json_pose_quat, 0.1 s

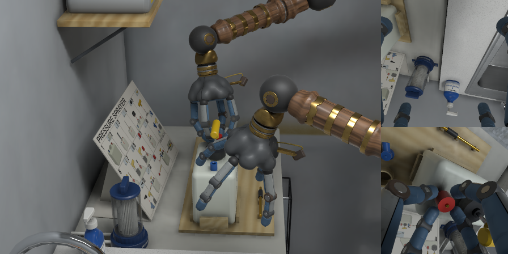R 619 231 212, -26 19 -95, -11 97 23, 36, tips 0 -28 179, 27 0 179, -1 28 179, -28 0 179. L 402 542 268, 36 5 -93, -91 23 -34, 195, tips 0 110 179, 110 0 179, 0 -110 179, -110 0 179. Base. Camera -191 1672 1084, 47 -76 -45, -86 -52 -3
{"right": {"position": [0.619, 0.231, 0.212], "rotation": [0.123, 0.069, -0.984, -0.106], "gripper": 0.036, "thumb": [0.000, -0.028, 0.179], "index": [0.027, 0.000, 0.179], "middle": [-0.001, 0.028, 0.179], "ring": [-0.028, 0.000, 0.179]}, "left": {"position": [0.402, 0.542, 0.268], "rotation": [0.159, -0.613, 0.768, -0.097], "gripper": 0.195, "thumb": [0.000, 0.110, 0.179], "index": [0.110, 0.000, 0.179], "middle": [0.000, -0.110, 0.179], "ring": [-0.110, 0.000, 0.179]}, "base": [0.000, 0.000, 0.000]}

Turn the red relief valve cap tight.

{"right": {"position": [0.617, 0.234, 0.211], "rotation": [0.126, 0.060, -0.984, -0.108], "gripper": 0.025, "thumb": [0.000, -0.023, 0.179], "index": [0.021, 0.000, 0.179], "middle": [0.000, 0.022, 0.179], "ring": [-0.023, 0.000, 0.179]}, "left": {"position": [0.403, 0.543, 0.268]}}
